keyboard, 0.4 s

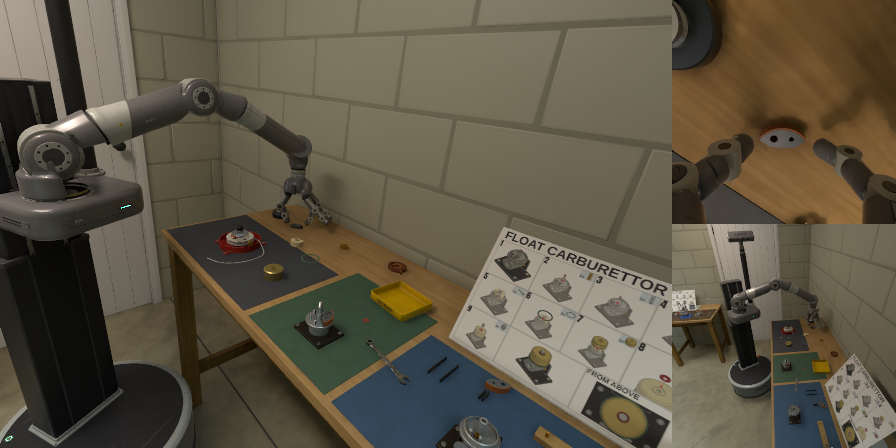R -113 519 1317, 2 100 -1, 99 -2 -16, 59, tips 0 -42 176, 30 125 157, 0 40 178, -30 125 157. Base. Camera 1418, 3 37 93, 100 -8 0

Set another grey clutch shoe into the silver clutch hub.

> f13 x9 thumb 0 5 0 middle 0 -5 0
